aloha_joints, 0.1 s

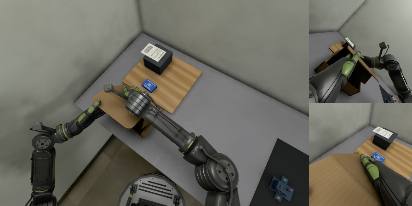R joints 79 -7 -75 61 62 -70 80, 539 196 95, -27 46 -84, 95 -1 -31, 30, tips 56 104 74, 26 144 97, 5 154 100, -18 145 98, -40 125 83. L joints 3 33 17 116 98 -63 47, 433 213 180, 1 -100 -6, -99 -1 12, 30, tips 56 -104 74, 28 -144 96, 4 -154 102, -17 -145 98, -40 -124 85. Torso joints 365. Base. Camera 336 -18 710, 36 13 -92, 23 -97 -5
[0.045, 0.585, 0.297, 2.025, 1.712, -1.099, 0.817, 0.31, 0.056, -0.104, 0.074, 0.028, -0.144, 0.096, 0.004, -0.154, 0.102, -0.017, -0.145, 0.098, -0.040, -0.124, 0.085, 1.380, -0.114, -1.312, 1.068, 1.087, -1.215, 1.394, 0.31, 0.056, 0.104, 0.074, 0.026, 0.144, 0.097, 0.005, 0.154, 0.100, -0.018, 0.145, 0.098, -0.040, 0.125, 0.083, 0.365, 0.000, 0.000, 0.000]

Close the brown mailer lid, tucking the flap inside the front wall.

[0.146, 0.799, 0.229, 2.078, 1.662, -1.190, 1.202, 0.29, 0.050, -0.106, 0.075, 0.031, -0.144, 0.096, 0.004, -0.153, 0.102, -0.017, -0.144, 0.098, -0.040, -0.125, 0.084, 1.379, -0.112, -1.311, 1.070, 1.087, -1.214, 1.394, 0.31, 0.056, 0.105, 0.074, 0.026, 0.144, 0.097, 0.005, 0.153, 0.101, -0.018, 0.144, 0.098, -0.040, 0.123, 0.084, 0.365, 0.000, 0.000, 0.000]
